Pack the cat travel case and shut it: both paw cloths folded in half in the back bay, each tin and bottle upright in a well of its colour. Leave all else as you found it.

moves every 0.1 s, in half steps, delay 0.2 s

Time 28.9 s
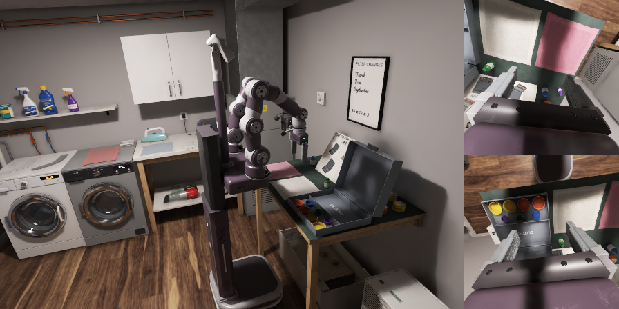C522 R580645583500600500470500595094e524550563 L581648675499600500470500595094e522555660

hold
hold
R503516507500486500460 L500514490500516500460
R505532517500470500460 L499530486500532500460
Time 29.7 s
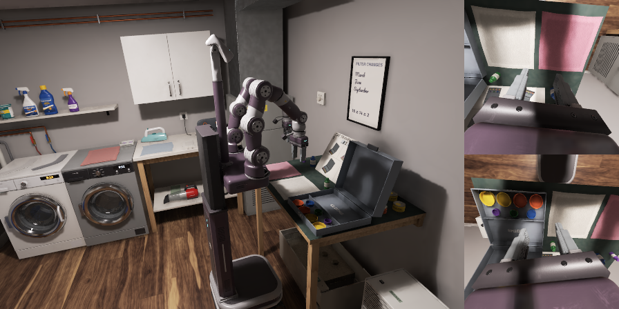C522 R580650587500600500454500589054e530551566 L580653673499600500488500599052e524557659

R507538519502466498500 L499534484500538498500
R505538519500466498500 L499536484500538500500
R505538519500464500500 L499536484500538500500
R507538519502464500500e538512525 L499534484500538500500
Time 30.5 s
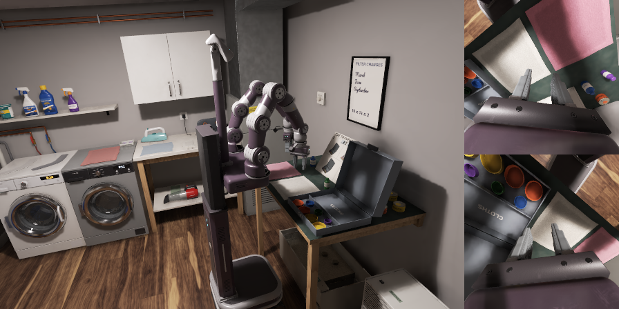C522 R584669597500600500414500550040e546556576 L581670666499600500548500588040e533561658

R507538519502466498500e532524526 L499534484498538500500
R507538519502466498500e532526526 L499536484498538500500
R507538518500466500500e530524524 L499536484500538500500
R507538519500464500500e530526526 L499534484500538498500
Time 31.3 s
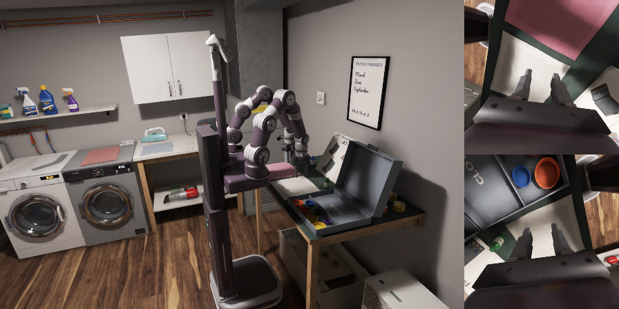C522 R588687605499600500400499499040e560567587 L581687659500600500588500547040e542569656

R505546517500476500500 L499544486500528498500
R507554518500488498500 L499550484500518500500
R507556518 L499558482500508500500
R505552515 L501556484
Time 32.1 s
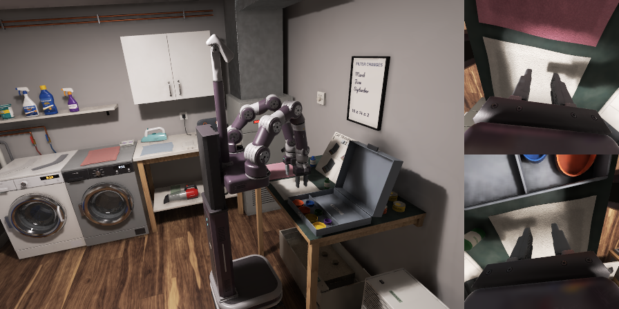C522 R591706612499600500403499478040e571583598 L582706653500600500597500522040e554583652

hold
hold
hold
hold
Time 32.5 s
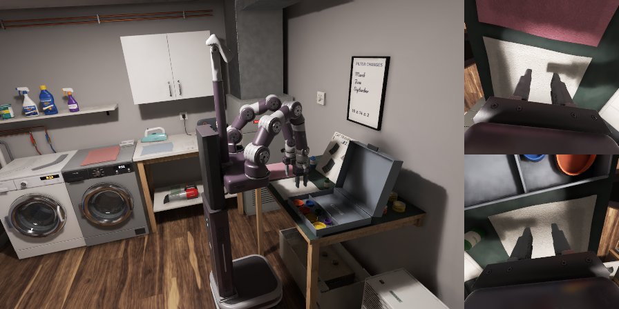C522 R591707612500600500403500478040e571583598 L581706653500600500597500523040e554584652

hold
R496496499 L496496499
hold
hold
hold
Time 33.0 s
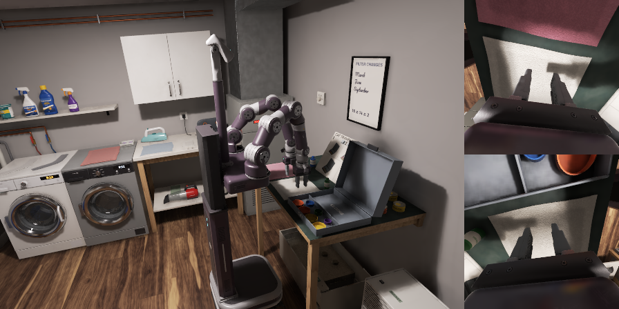C522 R591706612500600500403500478040e571583598 L581706653500600500597500523040e554583652

R498526498 L491532503500502500500
R499550496500502500500 L487562506
R498548498 L489556504
R498532500 L494534501
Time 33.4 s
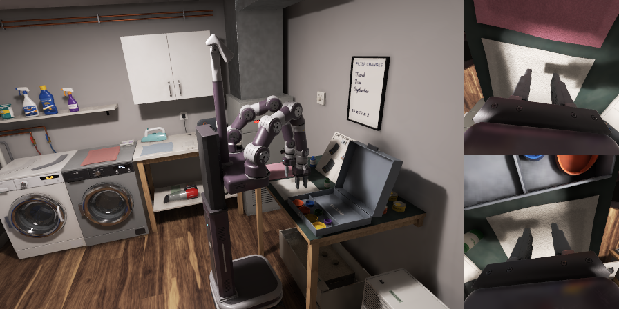C522 R590710612499600500402499478040e572585599 L580711654500600500598500522040e555585652

R496522499 L496524499
R496518497 L496520499
R496512497 L496512499
L498504500
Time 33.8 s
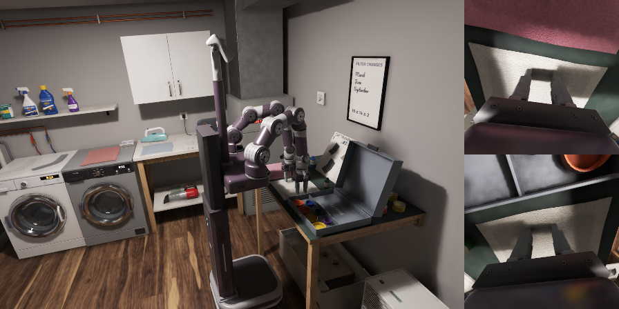C522 R591717612499600500402499478040e575592601 L579719654500600500598500522040e559593653

hold
hold
R500504500
R500506500
hold
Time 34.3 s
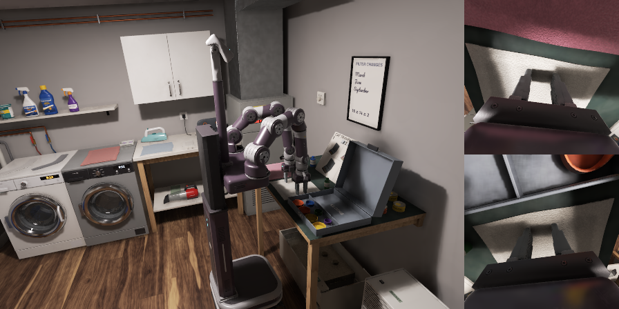C522 R590718612500600500402500478040e576593602 L579720654500600500598500522040e560594653

R500506500
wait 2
R500504500500500500494 L498502500500500500494
R500502500
R498502500500500500494 L498502500500500500494
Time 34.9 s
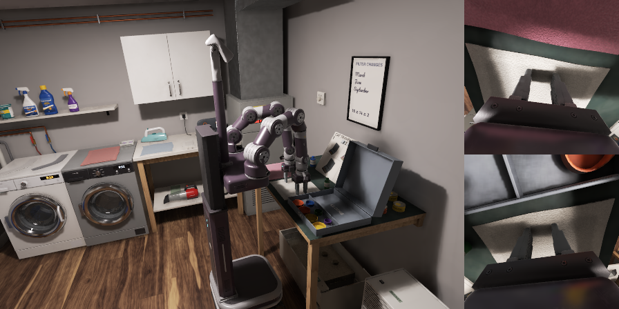C522 R590719611500600500402500478040e576594602 L579720654500600500598500522040e560594653

hold
R496502499500500500494 L498502500500500500494
hold
R498502500500500500494 L498502500500500500494
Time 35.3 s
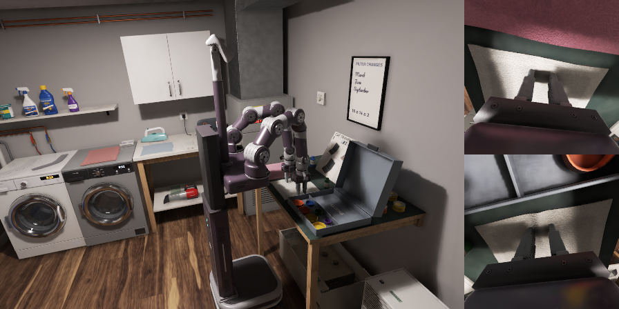C522 R591719612500600500402500479024e576594602 L579720654500600500598500522024e560594653

hold
R498504500500500500494 L498502500500500500494
hold
R498502500500500500496 L500502500500500500495
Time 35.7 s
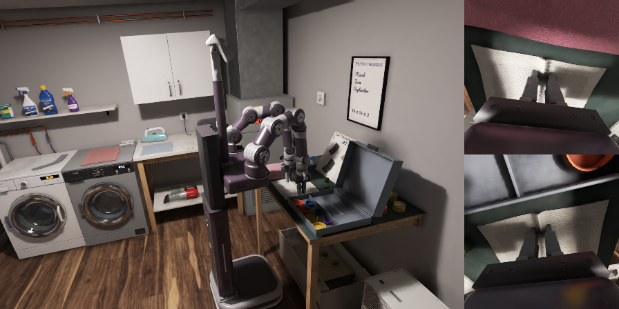C522 R591719612500600500402500479013e576594602 L579720654500600500598500522014e560594653

hold
R498504500500500500497 L498502500500500500497
hold
R498502500500498500497
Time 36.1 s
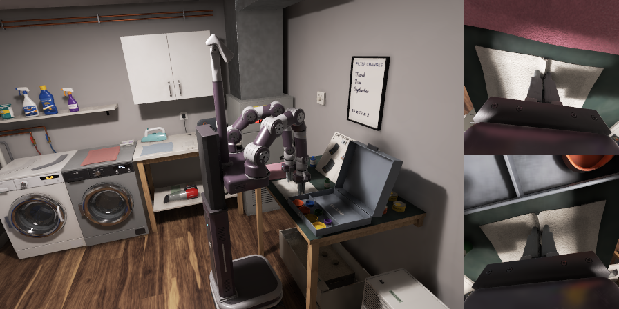C522 R591719612500600500402500479005e576594602 L579720654500600500598500522005e560594653

R498492500 L498492500
R496472499 L498472500500500500497
R496446499500500502504 L498446500500500502500
R496422497497500506500 L494420499499500504500
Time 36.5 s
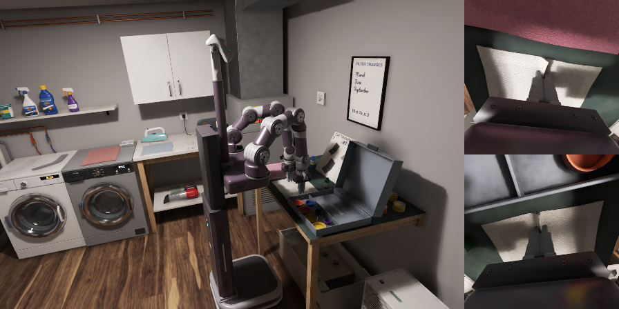C522 R591717612500600500402500478004e576593602 L579719654500600500598500522004e560594653

R496406497497498508500 L492404499499498508504
R494396499498498510500 L494396499498498510500
R496390497498498512500 L496392497498498512500
R499390492496498513500 L497390493498498514500
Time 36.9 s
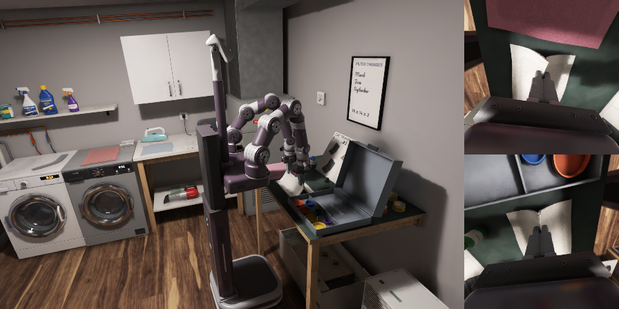C522 R591703612498600499403498478004e570581597 L579704654498600500598502522005e553582653

R510404475496498511500 L509404475496498511500
R530432446499498508500 L528430446499498508500
R547462421 L545458421
R553482406 L555480406
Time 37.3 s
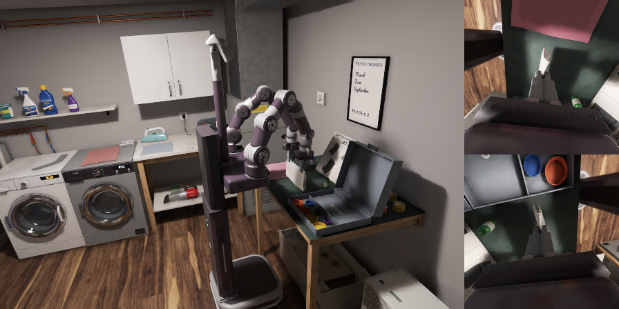C522 R591681609490599498403490477004e562568588 L580682652491600498597510523005e542569652

R556490402498500502500 L556490402498500502500
R556492404 L554492402
R555492406498500498500 L554492404499500494500
R555492406499500492500 L557492407501500484500
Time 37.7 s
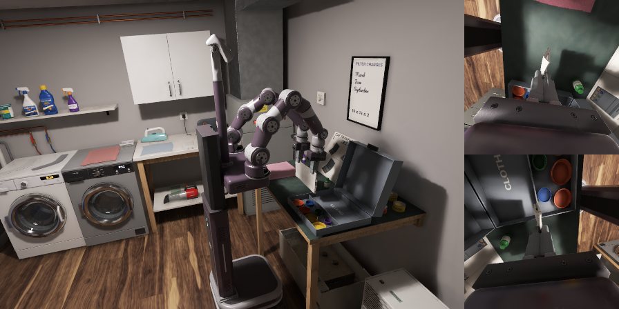C522 R602675591488599498404488476004e565566578 L591676634488599498596512524005e546572643

R559494407500500488500 L561494407505500474500
R565494410501500486500 L567494408506500469500
R575498420501500486500 L576496416506500465500
R587502432501500484500 L586500426507500463500
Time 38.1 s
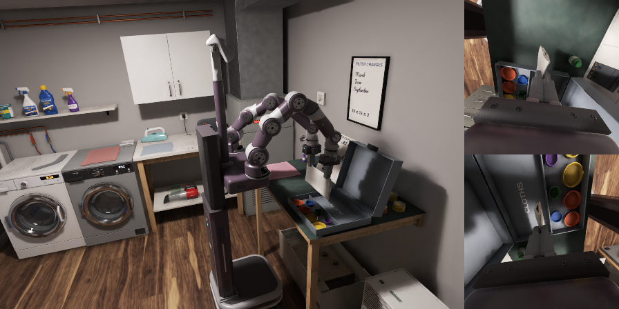C522 R616674569493600499403493476004e570567567 L605675611500600501597500524005e550578632

R597504446503500484500 L598504438507500463500
R603506456503500484500 L605506450507500463500
R604510464503500484500 L603508458506500467500
R597516471502500488500 L598514465505500474500
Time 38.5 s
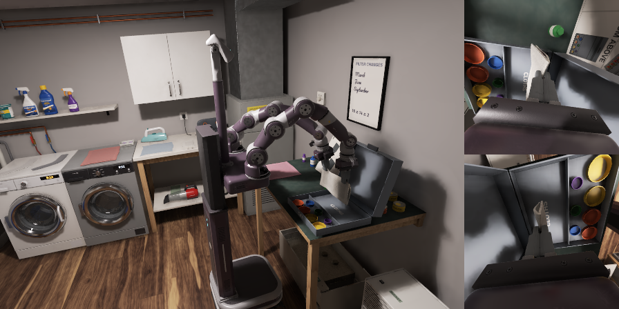C522 R635674555503600502403503476004e577573559 L625676597524597507594475523005e553587621

R573526477499500492500 L576524473503500482500
R538540482 L538540480
R499546486 L499546486499500494500
R464544485 L466546488
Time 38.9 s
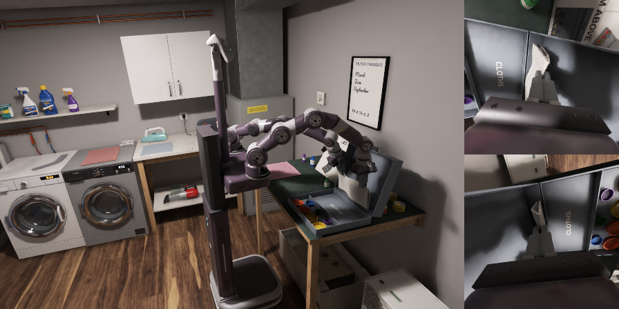C522 R653679549508600503403509476004e588585555 L643680590538592510589461522005e560607615

R444542486 L443542488
R437542487500500498500 L437542487
R439542487 L437544487
R442544485 L439546489
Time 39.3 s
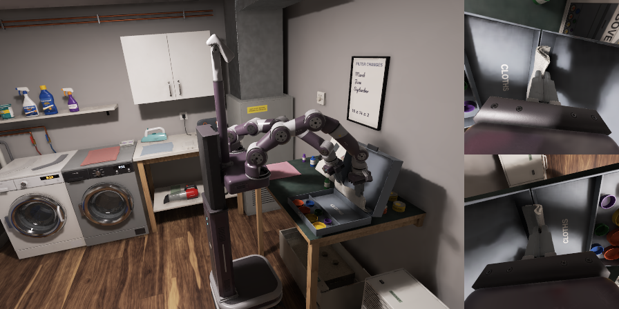C522 R646690545510599502403510476004e588587553 L636691587540591510589459522005e559608613

R443546488 L443546488
R445550488 L447550488
R451552489 L453552490
R459550493 L459552493
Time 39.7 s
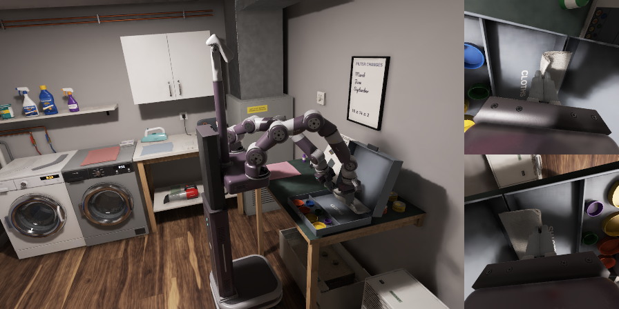C522 R635699543510599503403510476004e586587550 L625700584540591510589459522005e554605609

R465548494 L465550494
R469544494 L470546495
R476534496 L476534496
R486516498 L486516499
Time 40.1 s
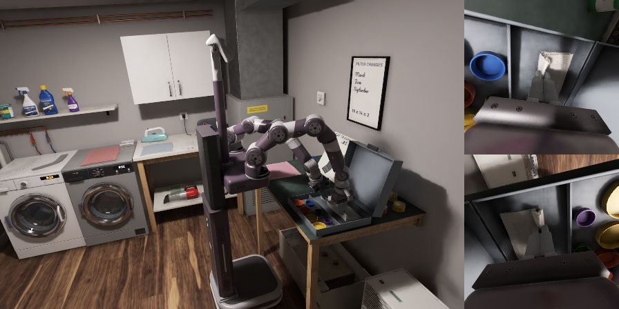C522 R626711540510599503403510476004e587592547 L615712582539591510589460522005e552610606

hold
hold
hold
hold
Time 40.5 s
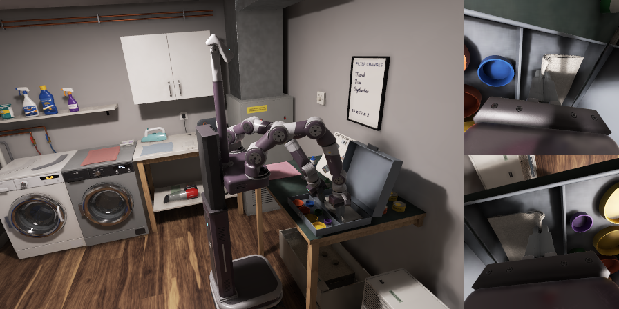C522 R623715540510599502403510476004e588594546 L613716581539591510589459522005e552612605

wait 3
R500500502500500500518 L500500502500500500518
hold
L498498502
hold
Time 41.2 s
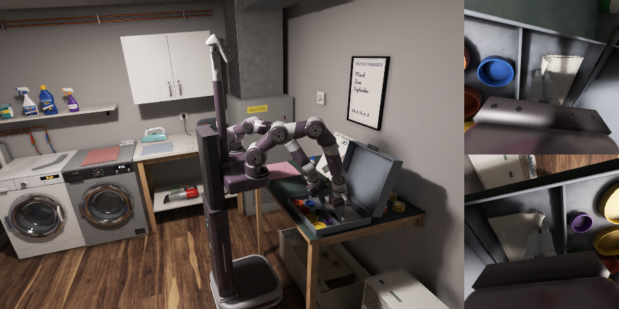C522 R623715540510599502403510476013e588595546 L613716581539591510589460522007e552612605

hold
hold
R492494501 L492496501
R480490498 L480490498
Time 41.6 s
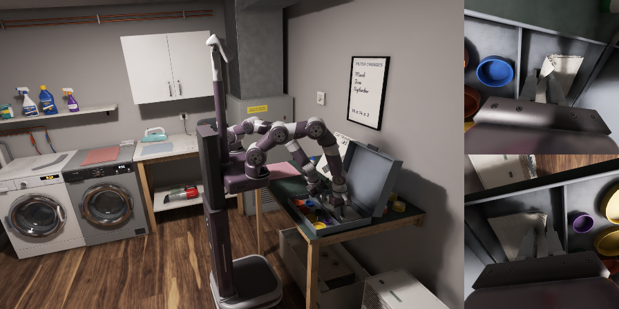C522 R624715540510599502403510476022e588595546 L613716581539591510589460522023e552612605

R472480495 L470480495
R471466493 L470466495
R472452497e480456496 L472452499e492482499
R473440505 L473438505
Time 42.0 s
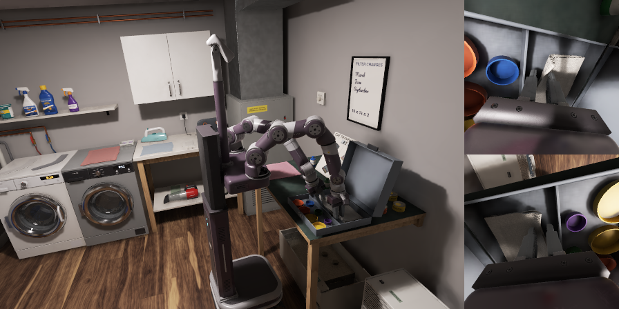C522 R620713539510599502403510476022e586592546 L610714581539591510589460522023e550609604

R472428517 L468428519499500504500
R467422537499500504500 L462424540498500512500
R463430560499500506500 L460432562495500517500
R463452583499500506500 L460454584494500521500
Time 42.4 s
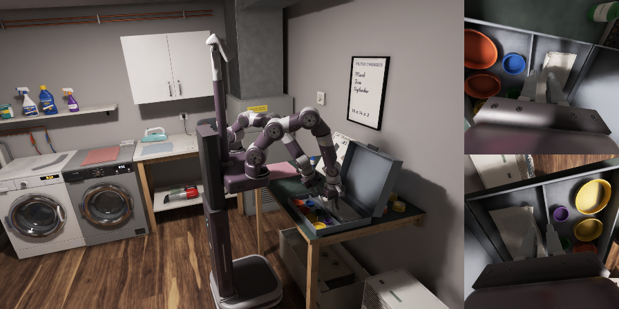C522 R615701540510599502403511476022e580580547 L604702581539592510589460522023e544598607

R464472597499500506500 L462476601496500522500
R463488603499500508500 L462490607496500522500
R463494603 L462496607496500524500
R463498605501500506500 L463498607496500524500
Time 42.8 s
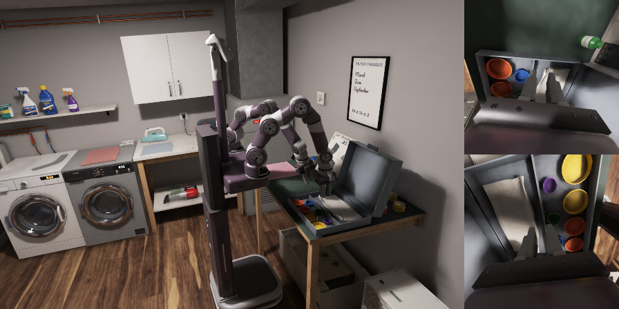C522 R607690556507600501403507476022e572570558 L596691598526596506594473523023e542583619

R465498605501502506500 L463498607496500522500
R464498607499502506500 L463500607496500522500
R464500607499500504500 L464500607496500520500
R464502607501500504500 L468502610498500514500
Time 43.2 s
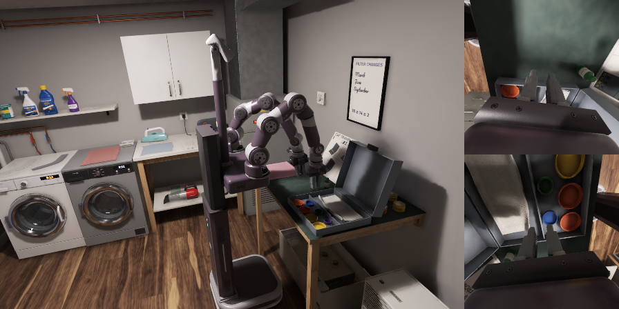C522 R600690578503600500403503477022e569569572 L589691620511599502597489523023e544576633

R467504606 L468504610
R468504608 L470506610502500502500
R468506608 L472506609
R470506608 L472506611
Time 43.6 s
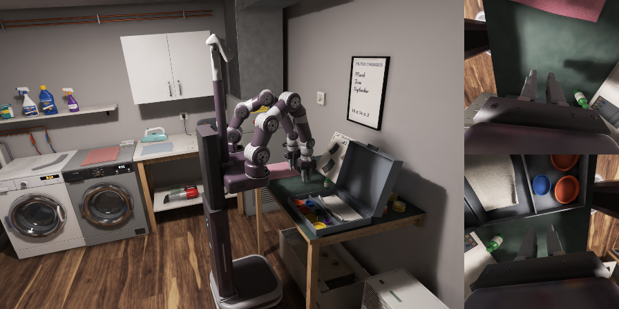C522 R594690598500600499403500477022e566570587 L583691640501600499597499523023e544574647

R471506607 L472506611
R471506607 L474506609
R469508606 L472506609
R469508606 L472506609
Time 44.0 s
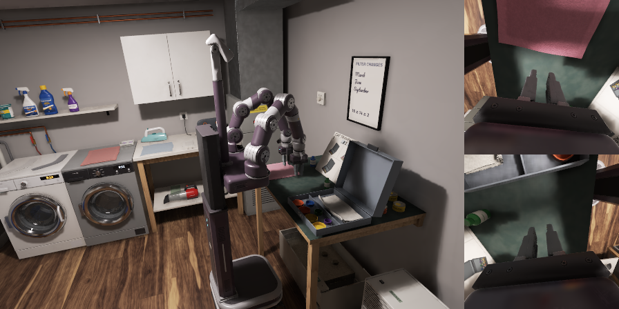C522 R588691621500600499403500477022e561574600 L577693663500600499597500523023e543573660

R471510607 L472510609
R471516607 L473514607
R470522598 L474520601
R473526584 L478524589
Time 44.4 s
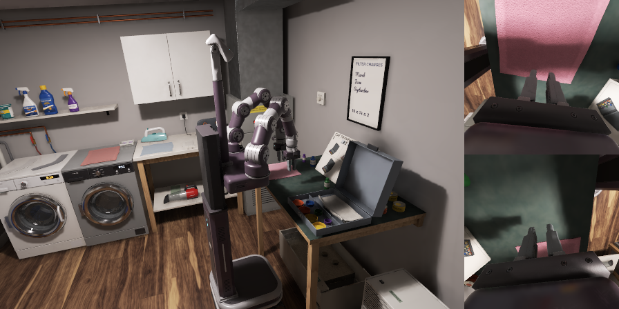C522 R582693646500600499403500477022e557580612 L570695689501600499597500523023e540575675

R477528573 L480528578
R479532563 L482530568
R480534557 L483532560
R482536556 L484534556
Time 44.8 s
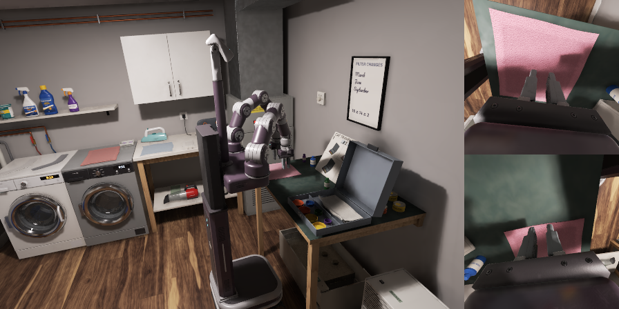C522 R576699665500600499403500477022e553591623 L565700709500600499597500523023e539581687

R484530544 L486528544
R491518525 L491516525
R495506507 L497504508
hold
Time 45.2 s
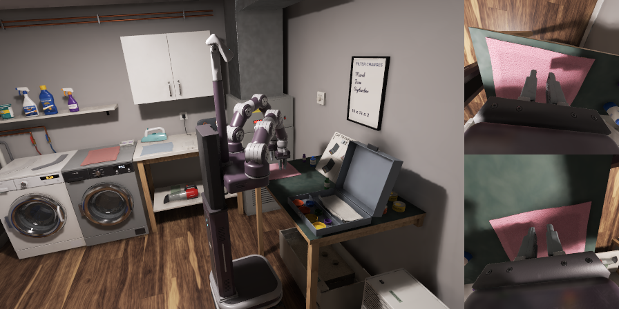C522 R573706677500600499403500477022e551601630 L562708720500600499597500523023e538588696

L498498498
hold
hold
hold
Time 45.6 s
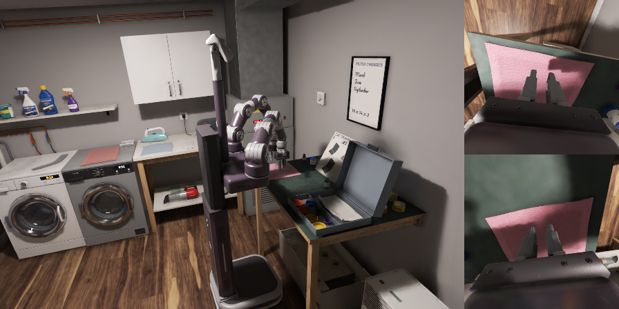C522 R572707678500600500403500477022e551602630 L562708721500600500597500523023e538589697

hold
R499498496 L499496494
hold
hold
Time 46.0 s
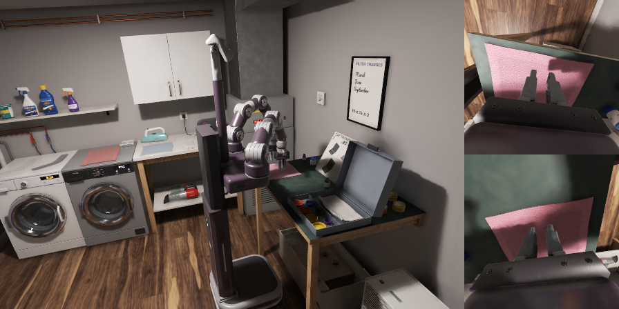C522 R572707678500600500403500477022e551602630 L562708722500600500597500523023e538589697

hold
R506526501500500500518 L499524492500502500518
R510548502 L502546488
R508546501 L504544491
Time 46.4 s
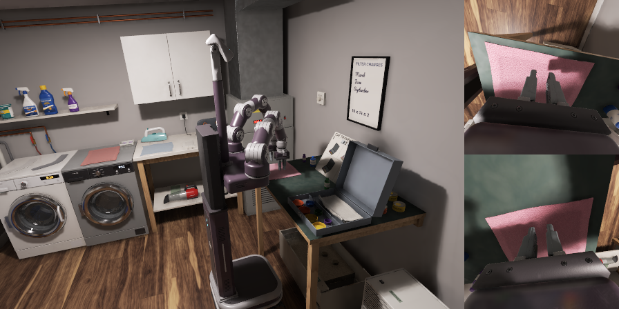C522 R572707678500600500403500477022e551602630 L562708721500600500597500523023e538589697

R504530501 L503528494
R500522498 L499520496
R498518498 L496518497
R498510498
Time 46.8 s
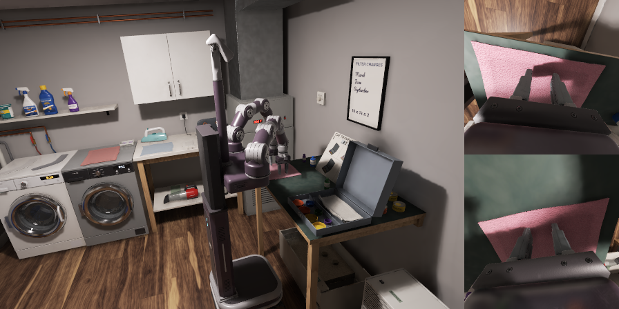C522 R574716679499600500403499477040e553611632 L563717720500600500598500522041e541595698

L498502498
hold
hold
L500504498
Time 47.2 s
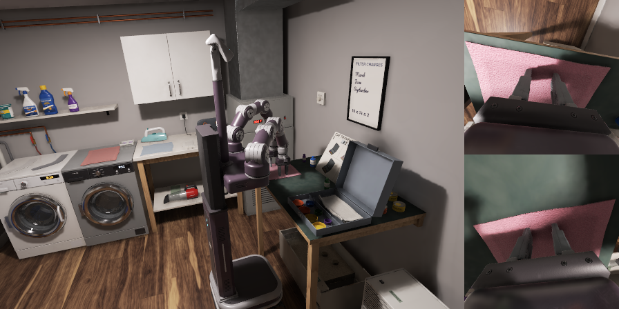C522 R574718678500600500403500477040e553613633 L562720720500600500597500522041e542598699

L500506498
L498506498
hold
hold
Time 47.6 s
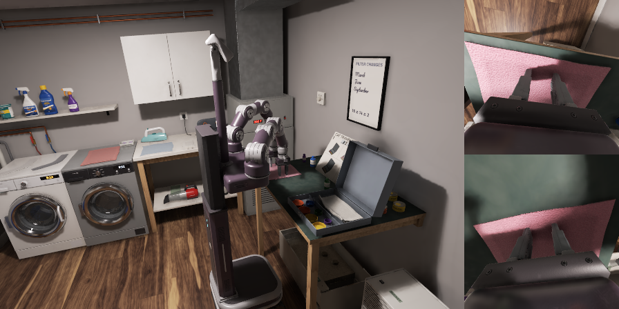C522 R574718678500600500403500477040e553613633 L562720720500600500598500522041e542598699

R498502498500502500494 L498504498500500500494
L498502498
L500502498500500500494
R498502498498500500494
L498502498500500500494
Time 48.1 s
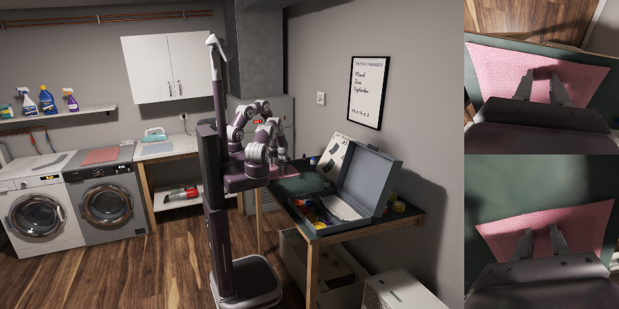C522 R574718678500600500402500478035e553613633 L562720720500600500598500522030e542598699

R498502498500500500494
L498502498500500500494
R498502498500500502494
L498502498500500500494
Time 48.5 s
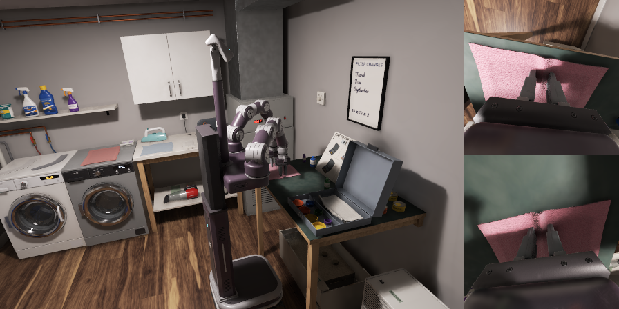C522 R574719679500600500402500478024e553613633 L562720720500600500598500522025e542598699

R498502498500500500494
L498502498500500500495
R497502495500500500496
L498502498500500500497
